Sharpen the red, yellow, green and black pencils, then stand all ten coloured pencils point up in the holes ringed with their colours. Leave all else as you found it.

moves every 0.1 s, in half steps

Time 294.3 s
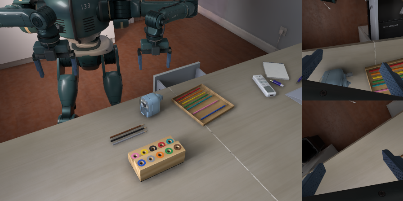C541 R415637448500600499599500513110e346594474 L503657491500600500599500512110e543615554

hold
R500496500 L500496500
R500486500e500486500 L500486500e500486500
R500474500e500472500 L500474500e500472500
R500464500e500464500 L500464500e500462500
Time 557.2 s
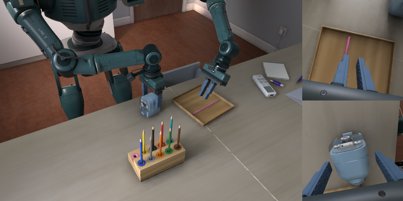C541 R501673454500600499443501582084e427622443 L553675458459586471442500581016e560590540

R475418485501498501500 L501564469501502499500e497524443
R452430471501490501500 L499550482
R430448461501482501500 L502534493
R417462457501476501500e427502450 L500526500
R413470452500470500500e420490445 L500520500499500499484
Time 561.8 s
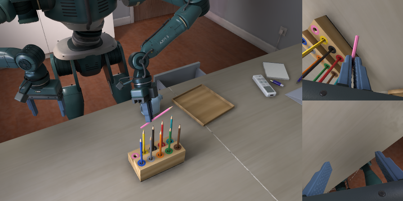C541 R416649407500600500400500501084e343599422 L497665416518588456544533584006e541583484

L448488452500522470500e431490433
L450488451501522469500e425484438
L453488448504522469500
L457490447504520469500
L464490443503520470500
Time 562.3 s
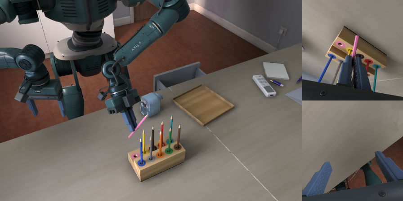C541 R416649407500600500400500501084e343599422 L484663401534581453567513573006e520581467

L474494442504520472500
L490498450504516478500
L502500463504510483500e462502486
L504500480500506492500
hold
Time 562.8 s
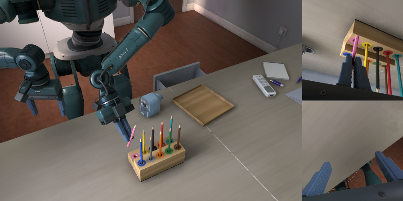C541 R416649407500600500400500501084e343599422 L482662391542577451576500565006e507582462

L500500500500500500500
hold
hold
L503500497492500494500
L507498493485500487500
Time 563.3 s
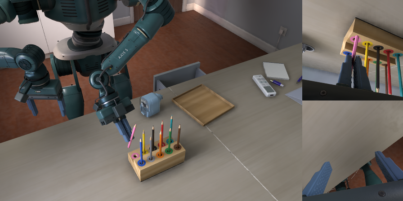C541 R416649407500600500400500501084e343599422 L483662391544573448576500565006e507583462

L509500492481500482500e490518498
L512500489475500479500e490532498
L512504489475500479500e493540501
L509508492478500482500e489546499
L505514493485500487500e491540502
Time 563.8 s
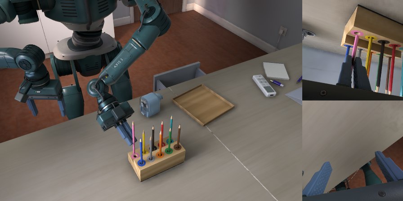C541 R416649407500600500400500501084e343599422 L485664388556552436576500565006e504591461

L505516493e494532503
L503516497499500499500e501526504
L503518500e501524504
L500524500
L500530500
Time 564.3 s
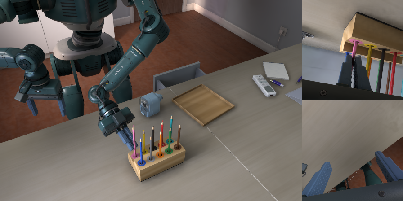C541 R416649407500600500400500501084e343599422 L486669387557551435575500566006e503599462

L500534500
L500532500
L499522501
hold
hold
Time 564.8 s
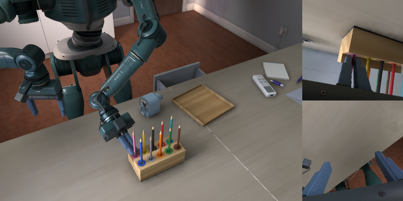C541 R416649407500600500400500501084e343599422 L486675388557551435575500566006e501604463

L500500500500500500510
L500500500500500500508
hold
hold
L499498501
L490490512
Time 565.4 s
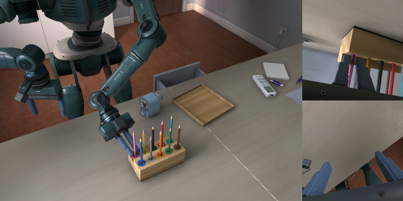C541 R416649407500600500400500501084e343599422 L486675388557551435576500566014e501603463

L483482526500500500522
L490474539
L506466551
L530464559
L552464563
